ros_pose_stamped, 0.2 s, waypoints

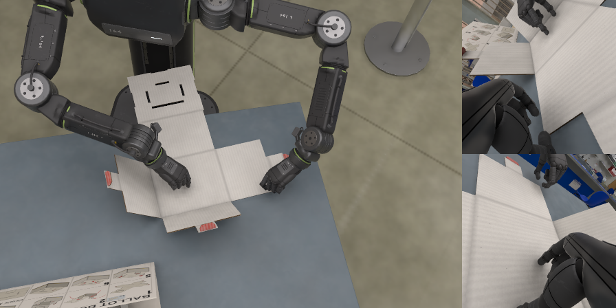R 444 173 15, 0 1 -100, 26 97 1, 40, tips 12 3 105, 12 75 107, 5 37 61, -8 34 55, -18 33 49. L 413 450 14, 21 1 -98, -58 81 -12, 13, tips 14 -21 91, 14 -57 91, 5 -37 62, -8 -34 56, -18 -33 50. Base. Camera 1067 343 1489, -44 -2 -90, -16 98 6
right_pose: {position: {x: 0.4440, y: 0.1731, z: 0.0148}, orientation: {x: 0.131, y: 0.991, z: 0.004, w: 0.001}}
right_gripper: {position: 0.0403}
right_thumb: {thumb_x: 0.0119, thumb_y: 0.0030, thumb_z: 0.1049}
right_index: {index_x: 0.0123, index_y: 0.0752, index_z: 0.1068}
right_middle: {middle_x: 0.0053, middle_y: 0.0367, middle_z: 0.0609}
right_ring: {ring_x: -0.0083, ring_y: 0.0342, ring_z: 0.0546}
right_little: {little_x: -0.0180, little_y: 0.0333, little_z: 0.0492}
left_pose: {position: {x: 0.4126, y: 0.4500, z: 0.0136}, orientation: {x: -0.308, y: 0.946, z: -0.029, w: 0.100}}
left_gripper: {position: 0.0131}
left_thumb: {thumb_x: 0.0144, thumb_y: -0.0212, thumb_z: 0.0905}
left_index: {index_x: 0.0145, index_y: -0.0574, index_z: 0.0914}
left_middle: {middle_x: 0.0053, middle_y: -0.0365, middle_z: 0.0623}
left_ring: {ring_x: -0.0083, ring_y: -0.0337, ring_z: 0.0556}
left_little: {little_x: -0.0181, little_y: -0.0326, little_z: 0.0501}
base: {forward: 0.0000, left: 0.0000, turn_left: 0.000}

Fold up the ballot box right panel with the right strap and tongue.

right_pose: {position: {x: 0.4443, y: 0.1712, z: 0.0010}, orientation: {x: 0.132, y: 0.991, z: -0.002, w: -0.001}}
right_gripper: {position: 0.0491}
right_thumb: {thumb_x: 0.0124, thumb_y: -0.0023, thumb_z: 0.1046}
right_index: {index_x: 0.0129, index_y: 0.0812, index_z: 0.1058}
right_middle: {middle_x: 0.0054, middle_y: 0.0368, middle_z: 0.0604}
right_ring: {ring_x: -0.0083, ring_y: 0.0342, ring_z: 0.0539}
right_little: {little_x: -0.0179, little_y: 0.0333, little_z: 0.0493}
left_pose: {position: {x: 0.4166, y: 0.4444, z: -0.0043}, orientation: {x: -0.306, y: 0.946, z: -0.027, w: 0.101}}
left_gripper: {position: 0.0134}
left_thumb: {thumb_x: 0.0143, thumb_y: -0.0209, thumb_z: 0.0901}
left_index: {index_x: 0.0145, index_y: -0.0576, index_z: 0.0914}
left_middle: {middle_x: 0.0053, middle_y: -0.0365, middle_z: 0.0617}
left_ring: {ring_x: -0.0091, ring_y: -0.0337, ring_z: 0.0556}
left_little: {little_x: -0.0171, little_y: -0.0327, little_z: 0.0501}
